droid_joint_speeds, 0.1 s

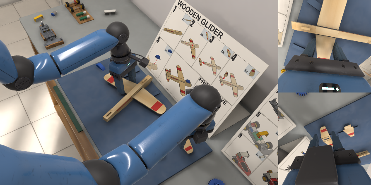R joints -8 24 75 4 -97 113, 582 -128 63, 3 7 -100, -97 24 -1, 46. L joints 1 17 80 8 -95 110, 549 195 34, 4 -13 -99, -94 -34 1, 56. Torso joints 706. Base. Camera 217 -419 811, 35 55 -76, 85 -53 0

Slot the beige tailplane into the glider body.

[0.02, 0.05, -0.17, -0.03, 0.08, 0.00, 0.52, 0.00, 0.00, -0.01, 0.00, 0.00, 0.00, 0.50, 0.000, 0.000, 0.000, 0.00]
